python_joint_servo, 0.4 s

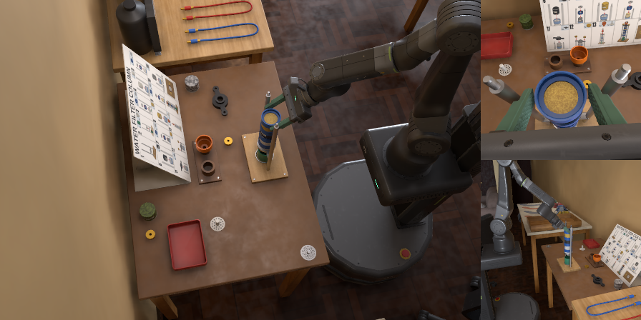R joints 24 19 109 68 18 96, 497 -148 277, 73 0 -68, 0 -100 0, 66. Torso joints 458. Base. Camera 768 539 1499, -11 -42 -90, -98 19 3
arm.servo_j([0.413, 0.339, 1.903, 1.192, 0.318, 1.678])
arm.gripper.move(0.066)
torso.move(0.458)
base.move(0.000, 0.000, 0.000)

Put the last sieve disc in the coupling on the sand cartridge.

arm.servo_j([0.440, 0.236, 1.952, 1.081, 0.391, 1.751])
